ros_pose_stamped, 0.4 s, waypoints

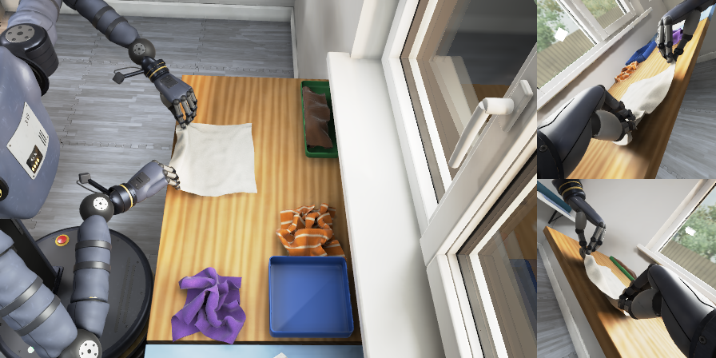R 375 78 818, 43 44 -79, 55 56 62, 0, tips 16 41 125, 19 53 126, 4 46 125, -12 46 122, -28 48 110. L 392 277 819, 30 -30 -91, -65 63 -42, 0, tips 16 -39 125, 22 -51 126, 4 -47 126, -13 -47 122, -27 -49 109. Base. Camera 577 -668 1846, 4 59 -80, 100 0 5
right_pose: {position: {x: 0.3751, y: 0.0780, z: 0.8184}, orientation: {x: 0.357, y: 0.875, z: 0.302, w: 0.125}}
right_gripper: {position: 0.0000}
right_thumb: {thumb_x: 0.0158, thumb_y: 0.0413, thumb_z: 0.1245}
right_index: {index_x: 0.0187, index_y: 0.0526, index_z: 0.1261}
right_middle: {middle_x: 0.0043, middle_y: 0.0462, middle_z: 0.1251}
right_ring: {ring_x: -0.0121, ring_y: 0.0464, ring_z: 0.1217}
right_little: {little_x: -0.0276, little_y: 0.0485, little_z: 0.1096}
left_pose: {position: {x: 0.3920, y: 0.2768, z: 0.8194}, orientation: {x: -0.380, y: 0.900, z: -0.200, w: 0.081}}
left_gripper: {position: 0.0000}
left_thumb: {thumb_x: 0.0159, thumb_y: -0.0393, thumb_z: 0.1246}
left_index: {index_x: 0.0225, index_y: -0.0514, index_z: 0.1260}
left_middle: {middle_x: 0.0039, middle_y: -0.0475, middle_z: 0.1257}
left_ring: {ring_x: -0.0129, ring_y: -0.0474, ring_z: 0.1219}
left_little: {little_x: -0.0273, little_y: -0.0487, little_z: 0.1093}
base: {forward: 0.0000, left: 0.0000, turn_left: 0.000}

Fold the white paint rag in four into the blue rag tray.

right_pose: {position: {x: 0.3423, y: 0.0779, z: 0.8034}, orientation: {x: 0.354, y: 0.867, z: 0.325, w: 0.133}}
right_thumb: {thumb_x: 0.0172, thumb_y: 0.0606, thumb_z: 0.1165}
right_index: {index_x: 0.0193, index_y: 0.0375, index_z: 0.1201}
right_middle: {middle_x: 0.0048, middle_y: 0.0415, middle_z: 0.1224}
right_ring: {ring_x: -0.0121, ring_y: 0.0472, ring_z: 0.1217}
right_little: {little_x: -0.0275, little_y: 0.0493, little_z: 0.1096}
left_pose: {position: {x: 0.3603, y: 0.2762, z: 0.8088}, orientation: {x: -0.379, y: 0.900, z: -0.200, w: 0.081}}
left_thumb: {thumb_x: 0.0205, thumb_y: -0.0791, thumb_z: 0.1019}
left_index: {index_x: 0.0177, index_y: -0.0266, index_z: 0.1138}
left_middle: {middle_x: 0.0053, middle_y: -0.0366, middle_z: 0.1191}
left_ring: {ring_x: -0.0129, ring_y: -0.0481, ring_z: 0.1219}
left_little: {little_x: -0.0274, little_y: -0.0486, little_z: 0.1093}
